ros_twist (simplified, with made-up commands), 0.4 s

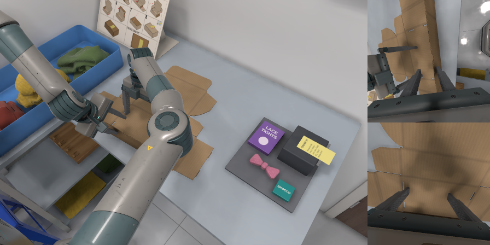R 647 57 17, -24 0 -97, 0 -100 0, 128. L 550 71 81, 47 0 -88, -88 0 -47, 51. Base. Camera 230 -439 828, 49 34 -81, 54 -84 -3

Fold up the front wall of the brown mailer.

right_twist: {linear: {x: 0.000, y: 0.000, z: 0.000}, angular: {x: 0.00, y: 0.00, z: 0.00}}
right_gripper: {position: 0.128}
left_twist: {linear: {x: 0.087, y: -0.001, z: -0.048}, angular: {x: 0.00, y: 0.00, z: 0.00}}
left_gripper: {position: 0.050}
cmd_vel: {linear: {x: 0.000, y: 0.000}, angular: {z: 0.000}}
